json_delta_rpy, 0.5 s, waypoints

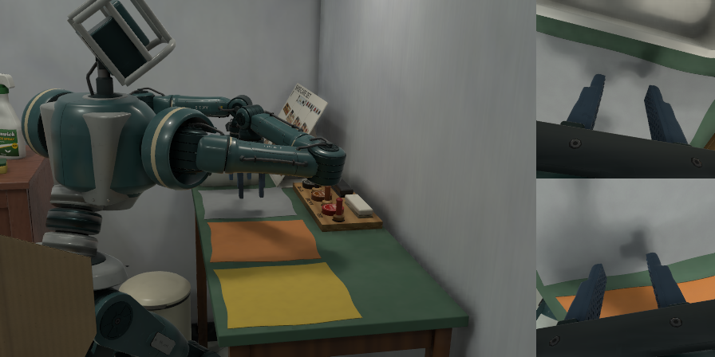R 359 -176 59, 1 -1 -100, 70 -71 1, 44. L 493 -36 53, -1 1 -100, 71 -71 -1, 44. Base. Camera -925 -1114 584, 79 54 -29, 57 -82 1

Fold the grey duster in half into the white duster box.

{"right": {"position": {"x": -9.0, "y": -3.4, "z": -45.3}, "rotation": {"roll": 0.2, "pitch": 0.0, "yaw": 0.0}}, "left": {"position": {"x": 2.3, "y": -4.2, "z": -38.8}, "rotation": {"roll": 0.0, "pitch": -0.1, "yaw": -0.1}}, "base": {"forward": -0.2, "left": 0.2, "turn_left": 0.0}}
